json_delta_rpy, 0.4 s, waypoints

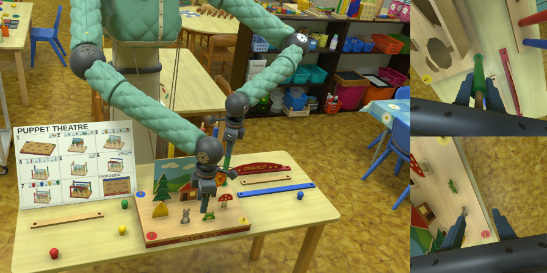R 965 3 182, 0 0 -100, 98 -18 0, 50. L 727 202 199, 0 1 -100, -80 60 0, 23. Camera 1790 -391 1006, -77 35 -53, 35 93 11

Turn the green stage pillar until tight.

{"right": {"position": {"x": 0.1, "y": -0.1, "z": 0.0}}, "left": {"position": {"x": 0.2, "y": -1.0, "z": 0.4}, "rotation": {"roll": -0.1, "pitch": 0.0, "yaw": -40.0}, "grip": 0.00}}
